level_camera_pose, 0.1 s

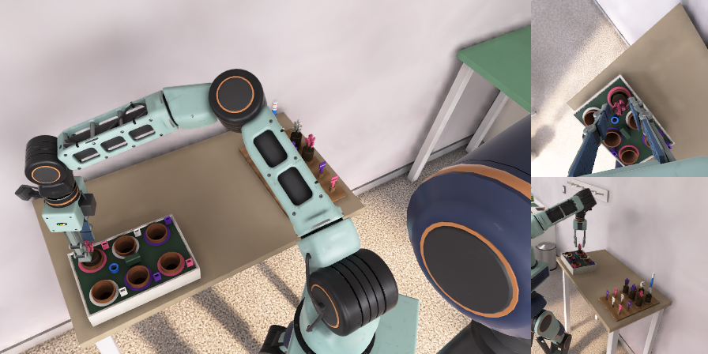R -336 896 523, 1 100 0, -10 0 100, 41. Base. Camera 1018, 6 77 64, 100 -7 0
R416724381501600500490500600041 B500500500

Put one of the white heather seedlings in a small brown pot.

R417712382501600500490500600047
